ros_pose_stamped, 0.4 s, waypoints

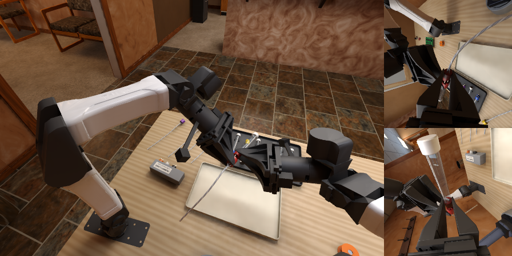R 257 -29 1035, 0 98 -22, -21 -21 -95, 17. L 215 2 1045, -17 -78 -61, 17 59 -79, 18. Camera -81 20 1448, 68 18 -71, 25 -97 0
right_pose: {position: {x: 0.2568, y: -0.0290, z: 1.0351}, orientation: {x: -0.775, y: 0.085, z: 0.067, w: 0.622}}
right_gripper: {position: 0.0171}
left_pose: {position: {x: 0.2148, y: 0.0018, z: 1.0445}, orientation: {x: -0.113, y: -0.890, z: 0.441, w: 0.037}}
left_gripper: {position: 0.0180}

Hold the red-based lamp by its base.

right_pose: {position: {x: 0.2567, y: -0.0288, z: 1.0358}, orientation: {x: -0.775, y: 0.080, z: 0.066, w: 0.623}}
right_gripper: {position: 0.0125}
left_pose: {position: {x: 0.2175, y: -0.0001, z: 1.0441}, orientation: {x: -0.115, y: -0.888, z: 0.443, w: 0.032}}
left_gripper: {position: 0.0131}
